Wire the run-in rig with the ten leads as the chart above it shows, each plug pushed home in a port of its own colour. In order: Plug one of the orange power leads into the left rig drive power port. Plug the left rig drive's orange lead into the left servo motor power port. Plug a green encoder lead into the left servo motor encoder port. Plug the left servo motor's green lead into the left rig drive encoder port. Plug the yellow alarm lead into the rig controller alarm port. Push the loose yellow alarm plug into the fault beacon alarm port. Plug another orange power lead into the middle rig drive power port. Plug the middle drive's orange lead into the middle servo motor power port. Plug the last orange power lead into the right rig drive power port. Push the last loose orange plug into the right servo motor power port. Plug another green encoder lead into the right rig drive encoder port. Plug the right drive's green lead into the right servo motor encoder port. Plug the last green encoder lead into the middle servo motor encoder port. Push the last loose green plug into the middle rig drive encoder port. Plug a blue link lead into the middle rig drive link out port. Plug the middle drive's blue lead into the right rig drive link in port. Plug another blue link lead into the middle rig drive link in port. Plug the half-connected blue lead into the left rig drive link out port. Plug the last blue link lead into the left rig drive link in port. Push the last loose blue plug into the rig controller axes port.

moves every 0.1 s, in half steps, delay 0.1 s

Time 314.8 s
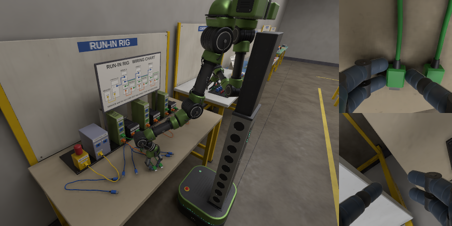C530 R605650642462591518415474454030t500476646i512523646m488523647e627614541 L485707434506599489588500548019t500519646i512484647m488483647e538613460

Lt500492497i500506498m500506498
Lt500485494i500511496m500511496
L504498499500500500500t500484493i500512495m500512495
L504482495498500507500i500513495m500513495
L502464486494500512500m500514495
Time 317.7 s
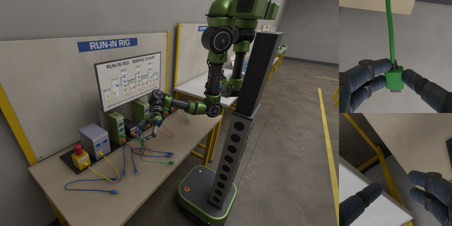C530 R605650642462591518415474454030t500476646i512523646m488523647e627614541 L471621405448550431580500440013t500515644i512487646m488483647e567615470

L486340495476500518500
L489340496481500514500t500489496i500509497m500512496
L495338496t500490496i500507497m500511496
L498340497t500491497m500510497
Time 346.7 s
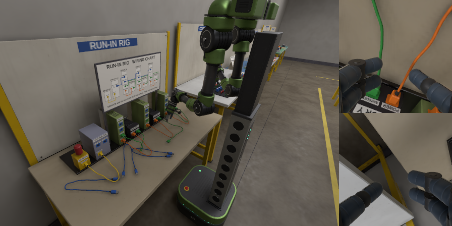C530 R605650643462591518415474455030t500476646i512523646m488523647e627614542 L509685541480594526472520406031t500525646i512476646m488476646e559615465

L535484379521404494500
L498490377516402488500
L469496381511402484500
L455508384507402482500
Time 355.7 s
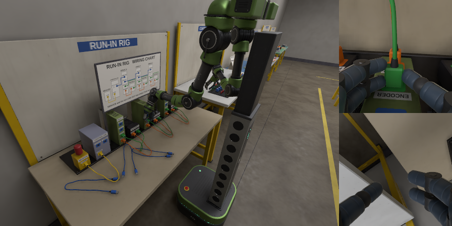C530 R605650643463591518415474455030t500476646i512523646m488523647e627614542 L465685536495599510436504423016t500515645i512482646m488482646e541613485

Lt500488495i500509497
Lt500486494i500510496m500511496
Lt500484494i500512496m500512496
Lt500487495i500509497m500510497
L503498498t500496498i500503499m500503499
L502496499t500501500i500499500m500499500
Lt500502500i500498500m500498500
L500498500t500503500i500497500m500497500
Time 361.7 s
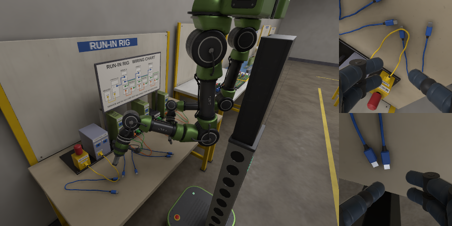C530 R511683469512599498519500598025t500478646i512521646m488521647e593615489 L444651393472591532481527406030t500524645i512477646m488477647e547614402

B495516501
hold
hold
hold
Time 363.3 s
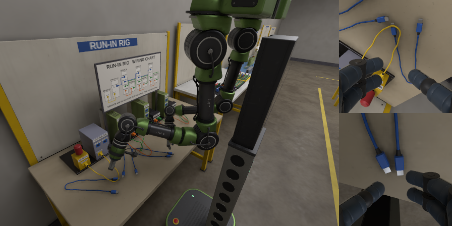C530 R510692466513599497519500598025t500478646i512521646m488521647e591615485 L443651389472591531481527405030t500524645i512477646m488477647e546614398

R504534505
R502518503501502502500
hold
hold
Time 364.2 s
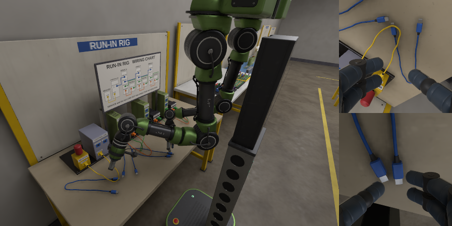C530 R510697467512599498519500598025t500478646i512521646m488521647e588615485 L443651389472591531481527405030t500524645i512477646m488477647e546614398

R464518512
R478532507
R490540503
R500544500
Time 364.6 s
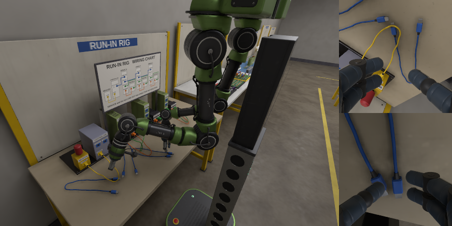C530 R504700468512599498519500598025t500478646i512521646m488521647e581614485 L443651389472591531481527405030t500524645i512477646m488477647e546614398

R507544500
R516532498
R525520497
R532508493
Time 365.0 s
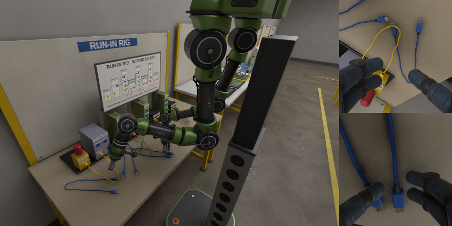C530 R505706468512599498519500598025t500478646i512521646m488521647e580614485 L443651389472591531481527405030t500524645i512477646m488477647e546614398

R535504494t500505500i500496500m500495500
R528502494m500494500
Rt500505500i500496500m500494500
R507502500t500505500i500496501m500494500
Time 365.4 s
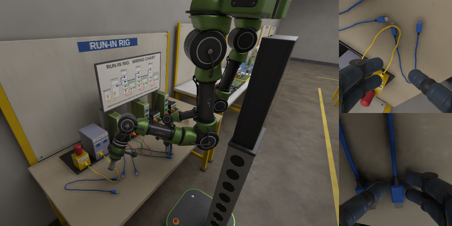C530 R509707467512599498519500598018t500483646i512518646m488516647e584615485 L443651389472591531481527405030t500524645i512477646m488477647e546614398

Rt500505500i500496501m500494500
Rt500501499i500495500m500499499
Ri500494500
Rt500503499i500499500m500496499
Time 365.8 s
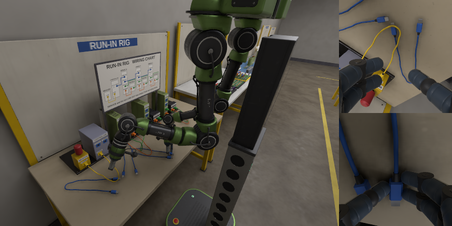C530 R509707468512599498519500598013t500484646i512514647m488514647e584615485 L443651389472591531481527405030t500524645i512477646m488477647e546614398

Rt500510497i500496498m500491498
R503500498t500516494i500491496m500487496
R503482498t500519492i500487495m500484494
R503460500t500517492m500484493
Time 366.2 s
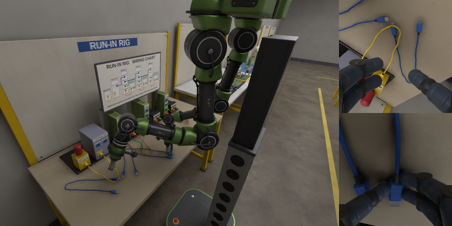C530 R509707467512599498519500598010t500487645i512513646m488513647e585615485 L443651389472591531481527405030t500524645i512477646m488477647e546614398

R503438500t500512495i500492497m500488495
R505426504498502501500
R508414507492512499500
R510400510485528496500i500491497
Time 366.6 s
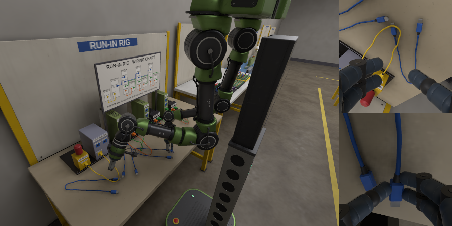C530 R510698468512599497519500598009t500487645i512513646m488513647e589615485 L443651389472591531481527405030t500524645i512477646m488477647e546614398

R512382516475544493500t500514494i500489496m500486494
R514364519470556490500t500516493i500488495m500485494
R517352520466560488500i500487495m500484494
R518346521463556487500
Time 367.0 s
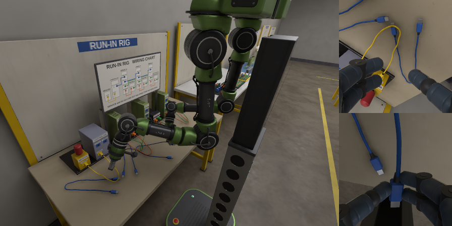C530 R511680470513598482541511590009t500487645i512513646m488513647e597615485 L443651389472591531481527405030t500524645i512477646m488477647e546614398

R520344520460542497500m500484493
R520344520460526507500
R520344520459514515500
R520346520458508521500
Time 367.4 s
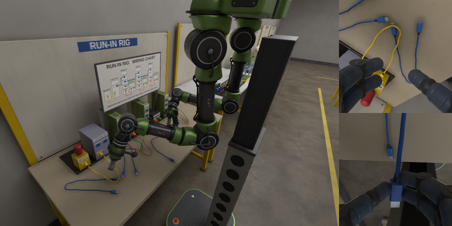C530 R514655472507591460560528575009t500487645i512513646m488513647e603615483 L443651389472591531481527405030t500524645i512477646m488477647e546614398

R520346520457506522500
R520346520457506522500
R519346519454504519500
R516344518451504514500
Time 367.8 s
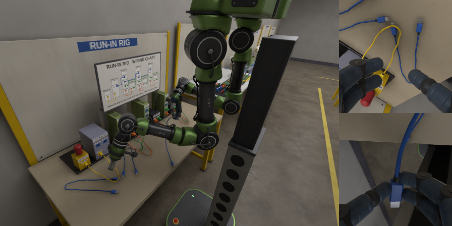C530 R516631475495580441558551564009t500487645i512513646m488513647e603615481 L443651389472591531481527405030t500524645i512477646m488477647e546614398

R515344517448502511500
R512346516446500508500
R511346514445498506500
R509346513445498506500
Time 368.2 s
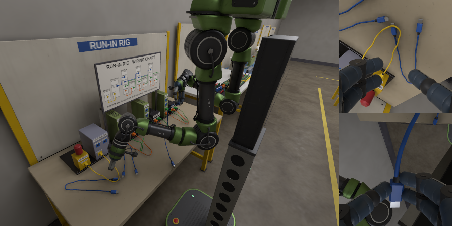C530 R518607477490561422555569546009t500487645i512513646m488513647e598615483 L443651389472591531481527405030t500524645i512477646m488477647e546614398

R510344510450496510500
R509344508457494516500
R508342507473488527500
R507340502487484539500
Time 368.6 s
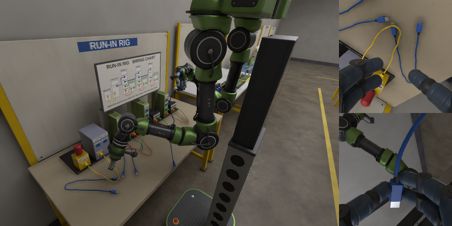C530 R519583479489539409550581529009t500487645i512513646m488513647e592615488 L443651390472591531481527405030t500524645i512477646m488477647e546614398

R504340502497482547500
R503342500502480550500
R502350499503482548500
R503362498503482545500
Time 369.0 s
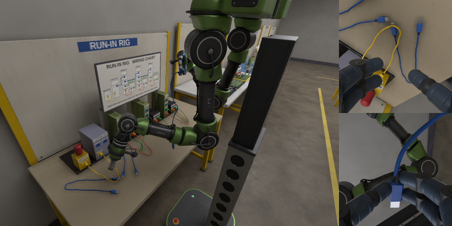C530 R519558479489535407527591531009t500487645i512513646m488513647e578613499 L443651390472591531481527405030t500524645i512477646m488477647e546614398

R505386496502486536500
R505412496501490529500
R505446496500494517500
R503472498500496510500
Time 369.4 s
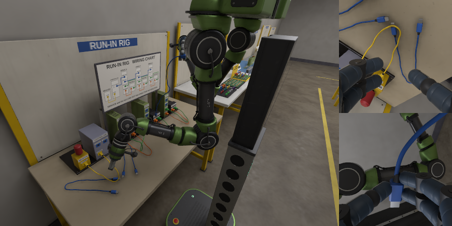C530 R519541479489534407506594534009t500487645i512513646m488513647e566608507 L443651390472591531481527405030t500524645i512477646m488477647e546614398

hold
hold
hold
hold
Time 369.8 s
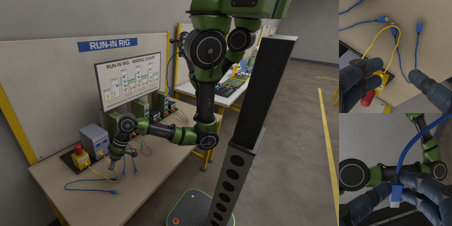C530 R519538479489534407503594534009t500487645i512513646m488513647e565607508 L443651389472591531481527405030t500524645i512477646m488477647e546614398

hold
R504498499
hold
hold
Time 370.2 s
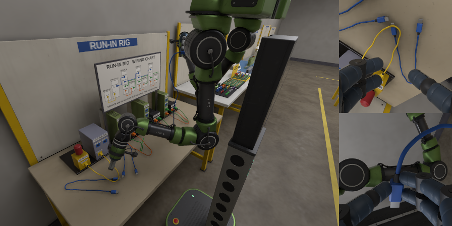C530 R519538479489534407503594534009t500487645i512513646m488513647e565607508 L443651390472591531481527405030t500524645i512477646m488477647e546614398

hold
hold
hold
hold
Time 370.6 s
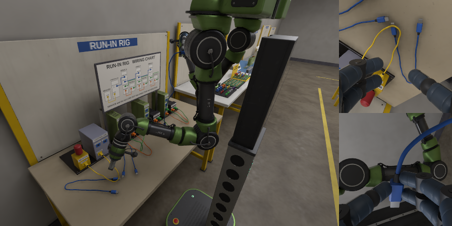C530 R519538479489534407503594534009t500487645i512513646m488513647e565607508 L443651390472591531481527405030t500524645i512477646m488477647e546614398

hold
hold
hold
hold
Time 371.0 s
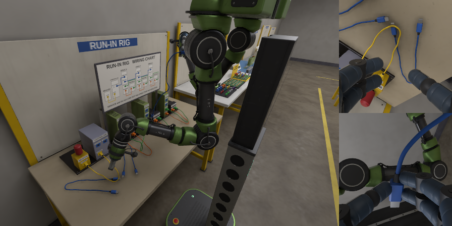C530 R519538479489534407503594534009t500487645i512513646m488513647e565607508 L443651390472591531481527405030t500524645i512477646m488477647e546614398

hold
hold
hold
hold
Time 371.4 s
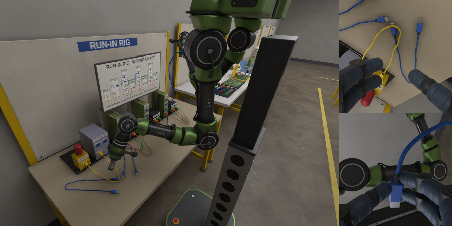C530 R519538479489534407503594534009t500487645i512513646m488513647e565607508 L443651390472591531481527405030t500524645i512477646m488477647e546614398

hold
hold
hold
hold
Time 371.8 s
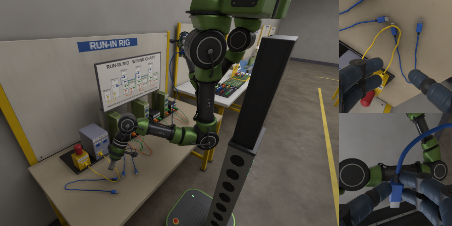C530 R519538479489534407503594534009t500487645i512513646m488513647e565607508 L443651390472591531481527405030t500524645i512477646m488477647e546614398

hold
hold
hold
hold
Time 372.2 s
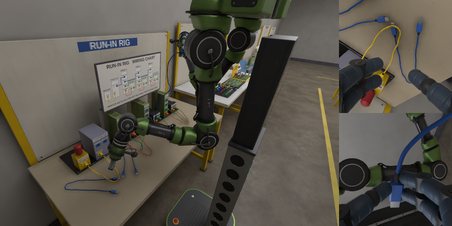C530 R519538479489534407503594534009t500487645i512513646m488513647e565607508 L443651390472591531481527405030t500524645i512477646m488477647e546614398

hold
hold
hold
hold
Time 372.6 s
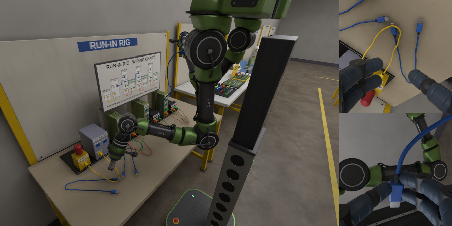C530 R519538479489534407503594534009t500487645i512513646m488513647e565607508 L443651390472591531481527405030t500524645i512477646m488477647e546614398

hold
hold
hold
hold
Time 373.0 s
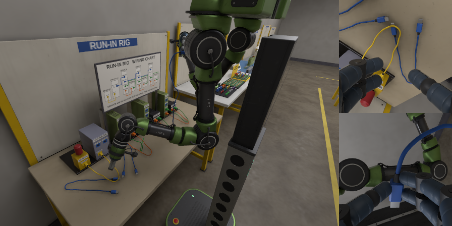C530 R519538479489534407503594534009t500487645i512513646m488513647e565607508 L443651390472591531481527405030t500524645i512477646m488477647e546614398

hold
hold
hold
hold
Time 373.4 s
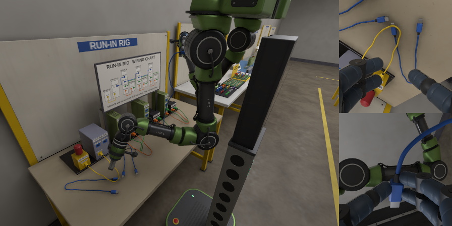C530 R519538479489534407503594534009t500487645i512513646m488513647e565607508 L443651390472591531481527405030t500524645i512477646m488477647e546614398

hold
hold
hold
hold
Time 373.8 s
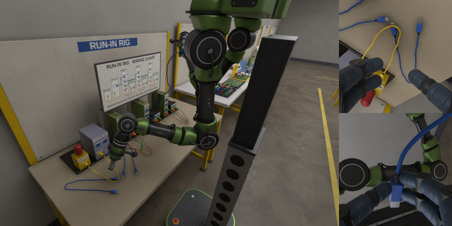C530 R519538479489534407503594534009t500487645i512513646m488513647e565607508 L443651390472591531481527405030t500524645i512477646m488477647e546614398

hold
hold
hold
hold
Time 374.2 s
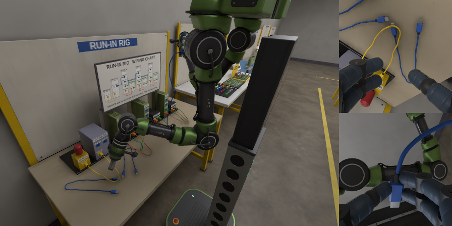C530 R519538479489534407503594534009t500487645i512513646m488513647e565607508 L443651390472591531481527405030t500524645i512477646m488477647e546614398

hold
hold
hold
hold
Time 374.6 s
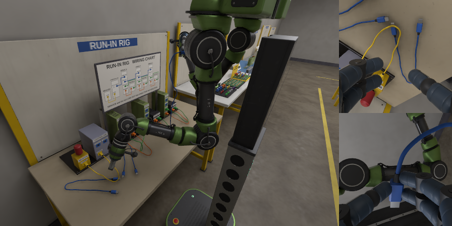C530 R519538479489534407503594534009t500487645i512513646m488513647e565607508 L443651390472591531481527405030t500524645i512477646m488477647e546614398

hold
hold
hold
hold
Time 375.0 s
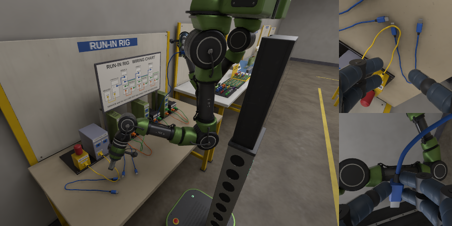C530 R519538479489534407503594534009t500487645i512513646m488513647e565607508 L443651390472591531481527405030t500524645i512477646m488477647e546614398

hold
hold
hold
hold
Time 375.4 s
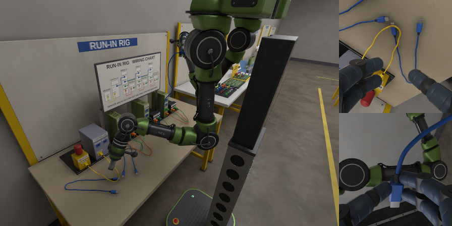C530 R519538479489534407503594534009t500487645i512513646m488513647e565607508 L443651390472591531481527405030t500524645i512477646m488477647e546614398

hold
hold
hold
hold
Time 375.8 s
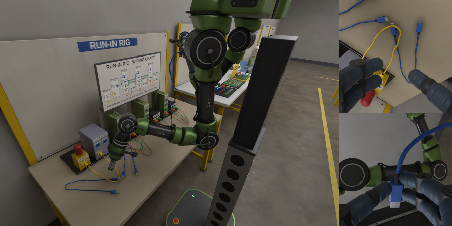C530 R519538479489534407503594534009t500487645i512513646m488513647e565607508 L443651390472591531481527405030t500524645i512477646m488477647e546614398

hold
hold
hold
hold
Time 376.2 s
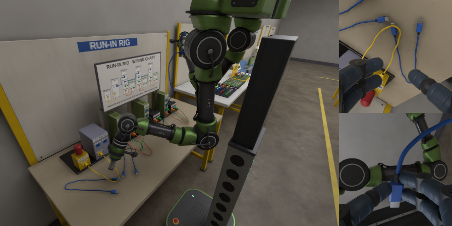C530 R519538479489534407503594534009t500487645i512513646m488513647e565607508 L443651390472591531481527405030t500524645i512477646m488477647e546614398

hold
hold
hold
hold
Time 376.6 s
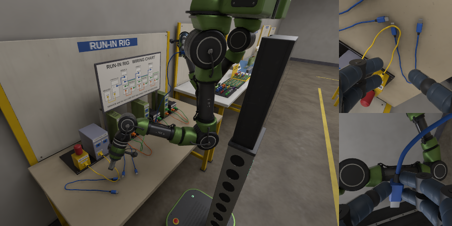C530 R519538479489534407503594534009t500487645i512513646m488513647e565607508 L443651390472591531481527405030t500524645i512477646m488477647e546614398

hold
hold
hold
hold
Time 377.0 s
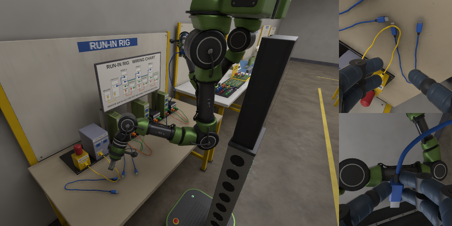C530 R519538479489534407503594534009t500487645i512513646m488513647e565607508 L443651390472591531481527405030t500524645i512477646m488477647e546614398

hold
hold
hold
hold
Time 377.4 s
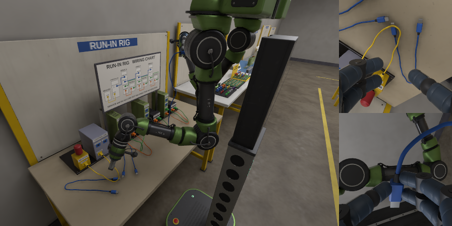C530 R519538479489534407503594534009t500487645i512513646m488513647e565607508 L443651390472591531481527405030t500524645i512477646m488477647e546614398

hold
hold
hold
hold
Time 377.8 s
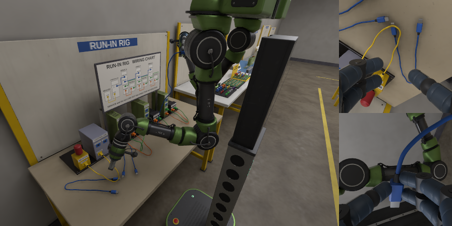C530 R519538479489534407503594534009t500487645i512513646m488513647e565607508 L443651390472591531481527405030t500524645i512477646m488477647e546614398

hold
hold
hold
hold
